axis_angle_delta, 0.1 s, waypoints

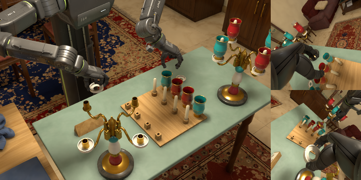R 438 -256 310, 2 0 -100, 32 95 1, 50, tips 13 8 105, 20 70 106, 5 71 105, -9 36 47, -18 35 43. L 578 33 330, 3 2 -100, -70 -71 -4, 37, tips 12 -14 104, 20 -64 105, 5 -64 105, -8 -34 55, -18 -33 50. Base. Camera 1187 -771 1090, -53 52 -67, 70 71 -1

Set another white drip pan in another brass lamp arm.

right position: 2.2 -5.9 2.4; rotation: -0.52 0.85 -0.08 1.3; gripper: 3.5; thumb: 0.1 1.2 -0.1; index: -0.1 -0.6 0.0; middle: 0.0 -0.6 -0.1; ring: 0.0 0.0 0.0; little: 0.1 -0.1 0.1
left position: 0.0 0.1 0.0; rotation: 0.22 0.15 -0.96 0.5; gripper: 3.8; thumb: 0.0 0.0 0.0; index: 0.0 0.1 0.0; middle: 0.0 0.0 0.0; ring: 0.0 0.0 0.0; little: 0.0 0.0 0.0
base: 0.0 0.0 0.0
